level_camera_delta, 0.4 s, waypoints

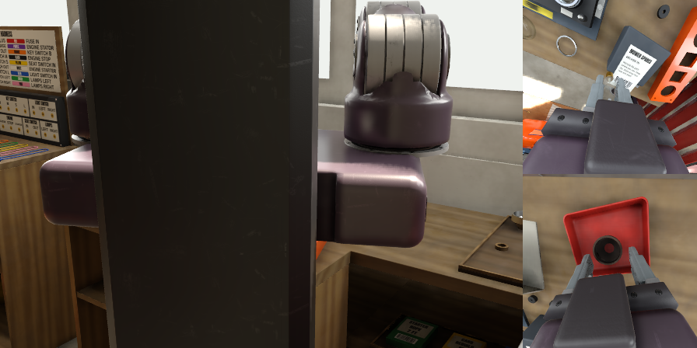R 261 411 1334, 5 95 31, 92 7 -38, 67. L -133 304 1202, 1 100 1, 94 0 -35, 24. Base. Camera 470, 0 27 96, 100 1 0

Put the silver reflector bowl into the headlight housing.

R561471450493509502500 L500500500500500500498
